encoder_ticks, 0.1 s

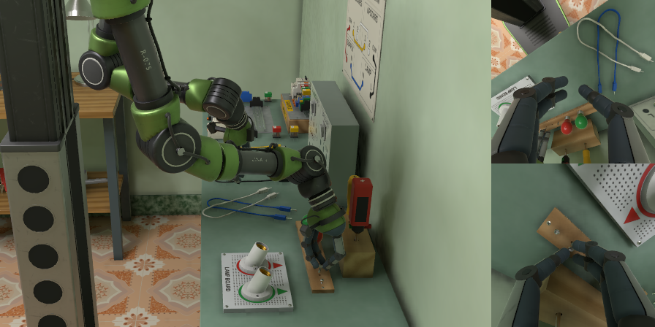R joints -26 8 68 -39 -65 -98, 495 -80 44, -3 3 -100, -74 67 4, 3, tips 0 -14 145, 12 8 146, -12 5 146. L joints -33 -24 116 -40 -91 -94, 313 156 155, 0 0 -100, 58 81 0, 16, tips 0 17 145, 12 -16 147, -12 -16 147. Torso joints 816. Base. Camera 227 -1395 906, 6 91 -42, 100 -6 1
1750,2136,2821,1609,1303,932,3,0,-14,145,12,8,146,-12,5,146,1673,1779,3373,1591,1016,980,16,0,17,145,12,-16,147,-12,-16,147,816,0,0,2048

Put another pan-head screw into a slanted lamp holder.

1750,2129,2848,1614,1287,918,2,0,-14,144,12,8,146,-12,5,146,1673,1779,3373,1591,1016,980,16,0,17,145,12,-16,147,-12,-16,147,816,0,0,2048
